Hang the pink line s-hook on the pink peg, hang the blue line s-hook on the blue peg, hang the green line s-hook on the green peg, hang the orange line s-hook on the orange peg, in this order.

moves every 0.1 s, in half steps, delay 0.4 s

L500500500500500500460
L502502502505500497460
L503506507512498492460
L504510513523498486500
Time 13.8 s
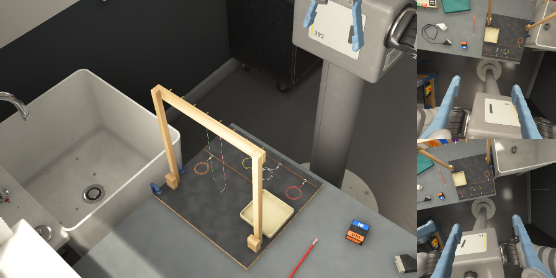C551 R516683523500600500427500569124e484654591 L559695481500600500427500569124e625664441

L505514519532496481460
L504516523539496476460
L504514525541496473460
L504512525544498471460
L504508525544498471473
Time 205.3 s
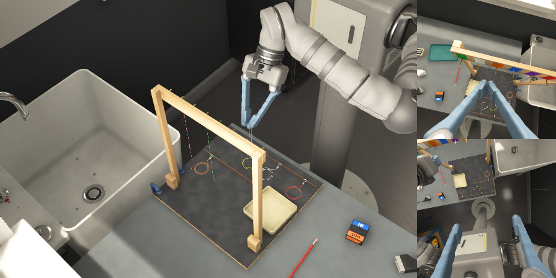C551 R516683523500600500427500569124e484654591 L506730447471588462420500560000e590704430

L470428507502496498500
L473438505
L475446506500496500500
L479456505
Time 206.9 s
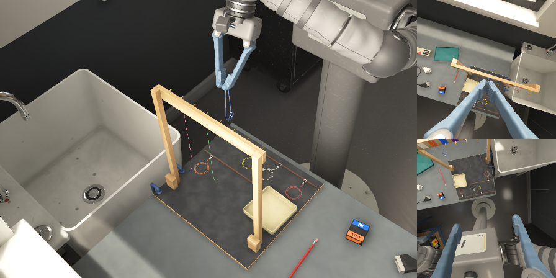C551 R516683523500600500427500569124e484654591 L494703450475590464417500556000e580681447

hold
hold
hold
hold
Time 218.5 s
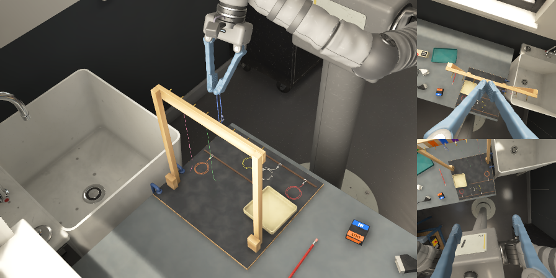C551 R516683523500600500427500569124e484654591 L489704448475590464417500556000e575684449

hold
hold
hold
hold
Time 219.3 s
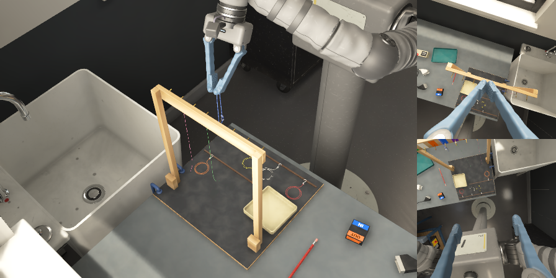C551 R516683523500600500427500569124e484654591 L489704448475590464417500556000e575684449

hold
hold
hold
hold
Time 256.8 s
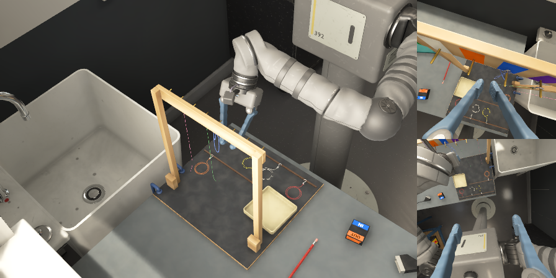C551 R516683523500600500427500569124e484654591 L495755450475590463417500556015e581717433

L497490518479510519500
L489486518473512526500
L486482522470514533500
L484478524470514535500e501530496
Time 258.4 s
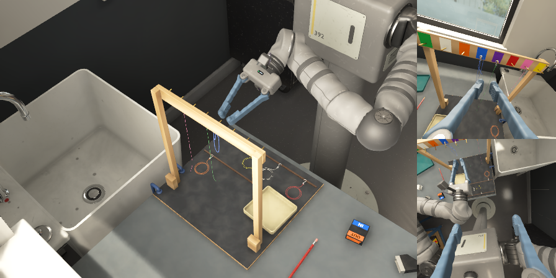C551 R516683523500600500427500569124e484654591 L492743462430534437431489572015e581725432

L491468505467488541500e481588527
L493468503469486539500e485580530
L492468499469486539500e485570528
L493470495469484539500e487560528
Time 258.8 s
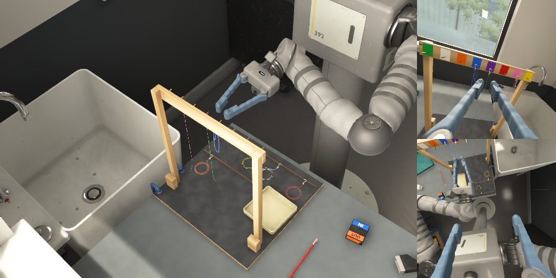C551 R516683523500600500427500569124e484654591 L490738463427507432432487572015e578733434

L491472492470486535500e488548524
L493476495472486532500e490536521
L494480497478490525500e491526517
L496486499483494517500e494518513
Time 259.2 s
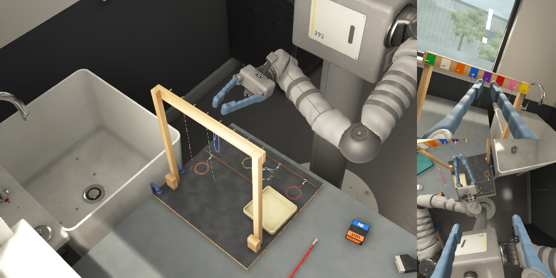C551 R516683523500600500427500569124e484654591 L488732464435477428429483569015e575748440

L498490498490496510500
L498496498
hold
hold
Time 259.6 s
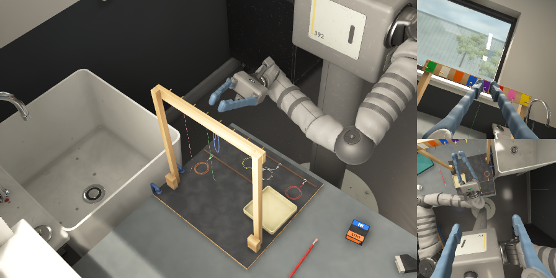C551 R516683523500600500427500569124e484654591 L487729463444460428428481566015e574753442

hold
L493502493500498500500
L486504485
L481506479500496500500e499508504
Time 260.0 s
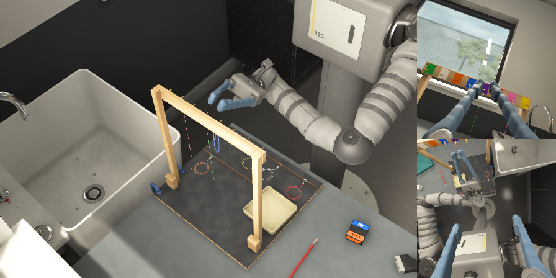C551 R516683523500600500427500569124e484654591 L487728463446456428427481566015e573754443

L480508476500496500500e501512504
L480508476e501508504
L480506476e500498500
L481506479e499490496
L483504481
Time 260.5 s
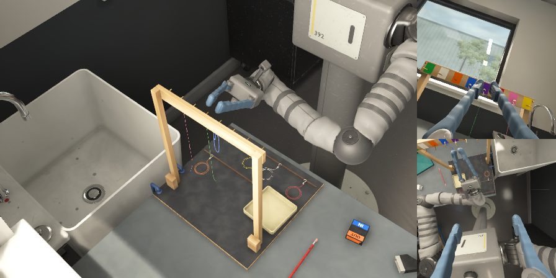C551 R516683523500600500427500569124e484654591 L486728461447455428427481565015e573754444

L488504486
L491502490
hold
hold
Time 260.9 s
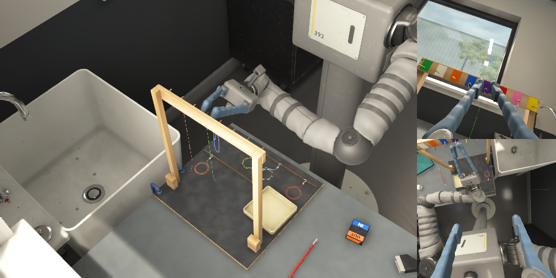C551 R516683523500600500427500569124e484654591 L482730457448455427426481564015e573754444

L498500498
hold
hold
hold
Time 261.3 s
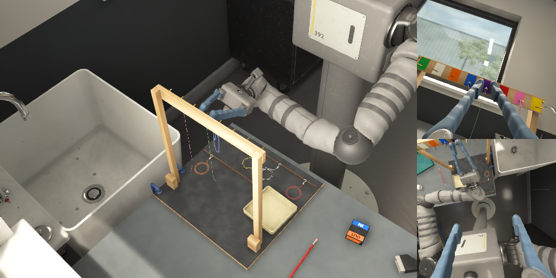C551 R516683523500600500427500569124e484654591 L481730455448455427426481564015e573754443

L500500500500500500494
hold
hold
hold
L500500500500500500497
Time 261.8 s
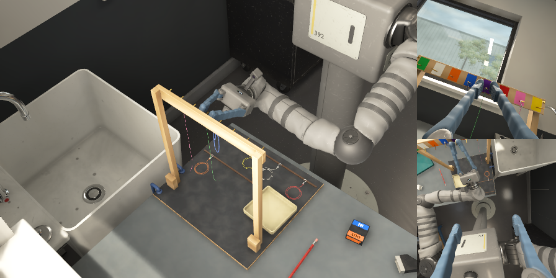C551 R516683523500600500427500569124e484654591 L481730455448455427426481564015e573754443

hold
hold
hold
hold
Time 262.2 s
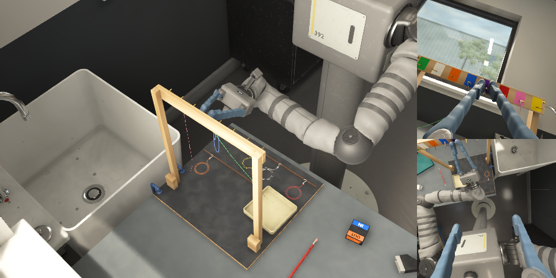C551 R516683523500600500427500569124e484654591 L481730455448455427426481564007e573754443

hold
hold
hold
hold
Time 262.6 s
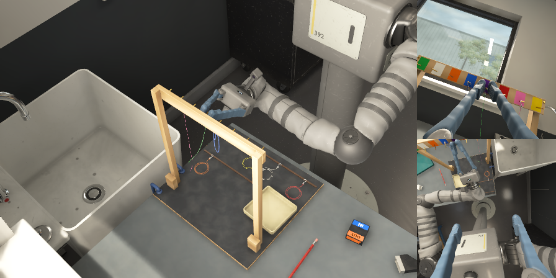C551 R516683523500600500427500569124e484654591 L481730455448455427426481564007e573753443

hold
hold
L500498502
L501498504
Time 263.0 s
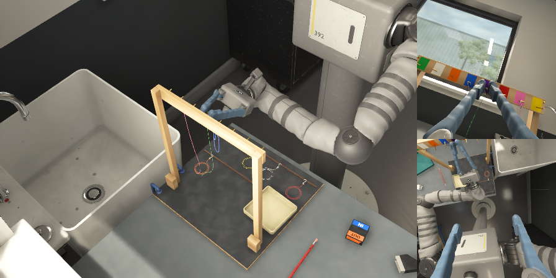C551 R516683523500600500427500569124e484654591 L481730455448455427426481564007e573753443

L505498507
L510498512
L516496515
L517496519
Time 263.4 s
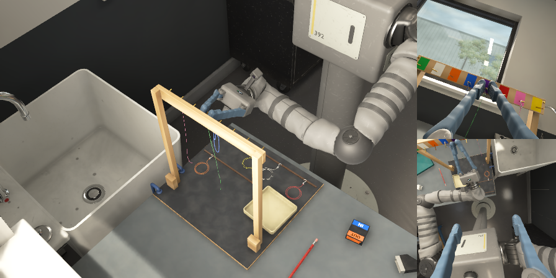C551 R516683523500600500427500569124e484654591 L481730455448455427426481564007e573753443

L521496520
L536496516
L551494509e525512486
L570494484e548506466
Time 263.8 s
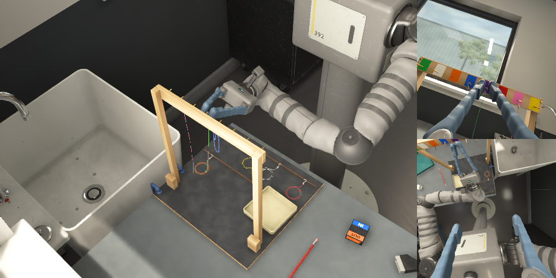C551 R516683523500600500427500569124e484654591 L482730457448456427426481564007e573754444

L579496455e570496447
L584498433500500502500e590488436
L586500423500502502500e601482434
L586500423e606478437
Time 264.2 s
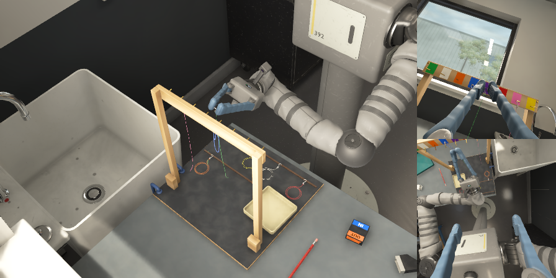C551 R516683523500600500427500569124e484654591 L488729459448456427426481564007e575757443

L586500421e611474442
L586498421500500500500e613468446
L584500423500500500500e614464452
L567500428
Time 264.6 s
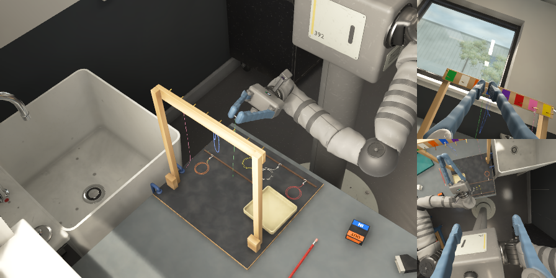C551 R516683523500600500427500569124e484654591 L503729448447455428427481565007e591754432

L547502437500500500500
L519504448
L499504461
L492502476
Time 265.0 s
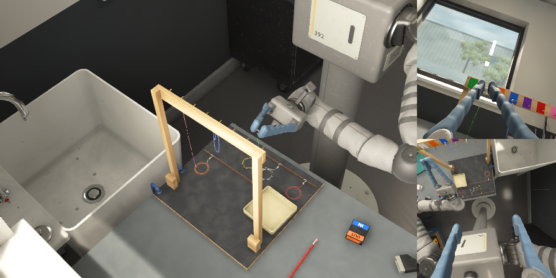C551 R516683523500600500427500569124e484654591 L516729436447455428427481566007e609749424

hold
L497502495
hold
hold
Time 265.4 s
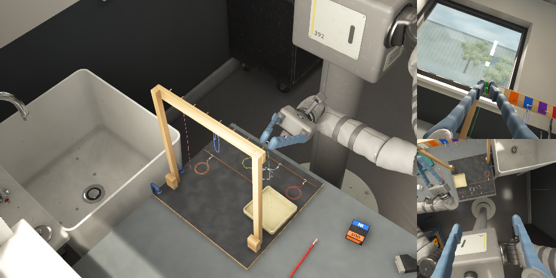C551 R516683523500600500427500569124e484654591 L518729429447455428427481566007e615746422

L500500500
hold
hold
hold
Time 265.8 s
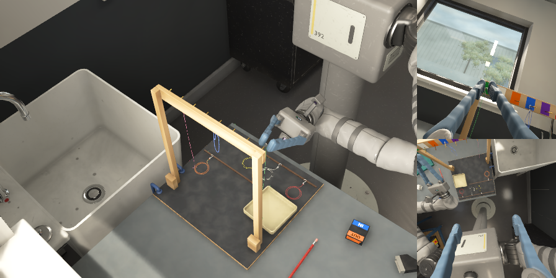C551 R516683523500600500427500569124e484654591 L517729428447455428427481566007e615746422

hold
hold
hold
hold
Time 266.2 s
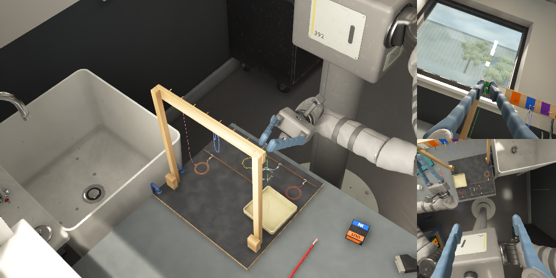C551 R516683523500600500427500569124e484654591 L517729428447455428427481566007e615746422

hold
hold
hold
hold
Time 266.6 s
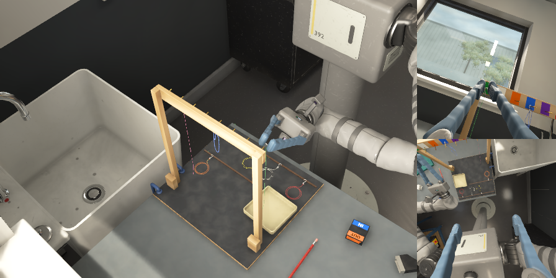C551 R516683523500600500427500569124e484654591 L517729428447455428427481566007e615746422

hold
hold
hold
hold
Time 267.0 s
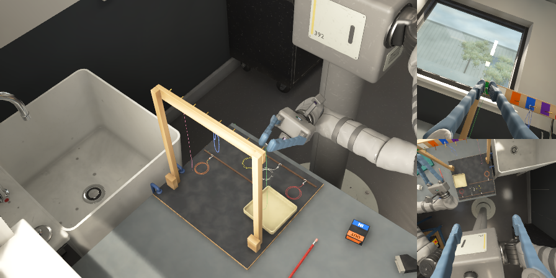C551 R516683523500600500427500569124e484654591 L517729428447455428427481566007e615746422

hold
hold
hold
hold
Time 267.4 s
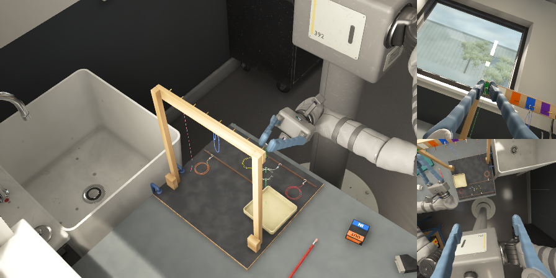C551 R516683523500600500427500569124e484654591 L517729428447455428427481566007e615746422

hold
hold
hold
L496500497
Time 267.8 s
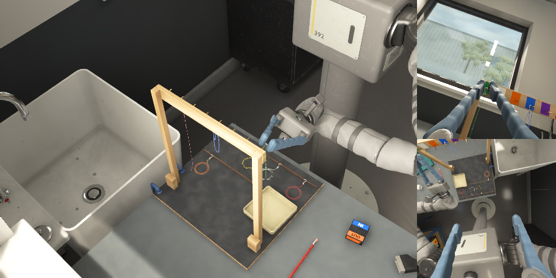C551 R516683523500600500427500569124e484654591 L517729428447455428427481566007e615746422

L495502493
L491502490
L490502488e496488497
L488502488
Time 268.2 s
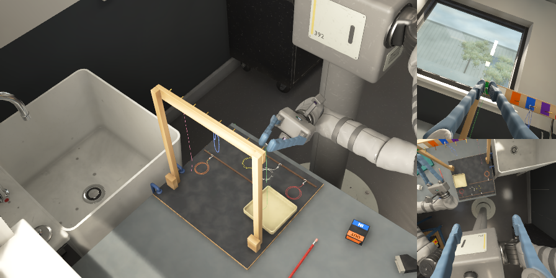C551 R516683523500600500427500569124e484654591 L517729428447455428427481566007e615746422

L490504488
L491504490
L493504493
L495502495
